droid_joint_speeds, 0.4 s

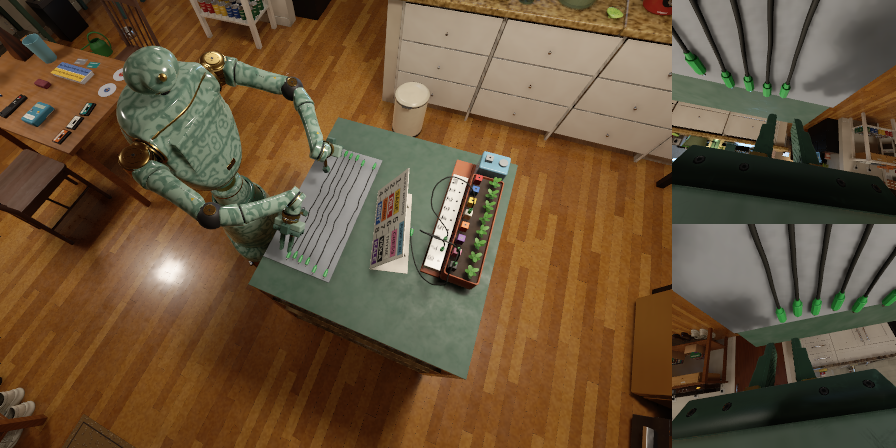R joints 81 17 -97 65 107 -139 11, 549 -254 956, 1 -70 -72, 100 2 -1, 22. L joints 81 19 -97 67 108 -141 14, 544 269 956, -1 71 -71, -100 0 1, 22. Torso joints 385. Base. Camera 996 -535 2093, -24 35 -90, 91 40 -9

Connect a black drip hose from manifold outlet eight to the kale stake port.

[-0.05, -0.02, 0.01, -0.05, -0.09, 0.06, -0.06, 0.80, -0.05, -0.04, 0.01, -0.08, -0.07, 0.05, -0.07, 0.80, 0.000, 0.000, 0.000, 0.000]
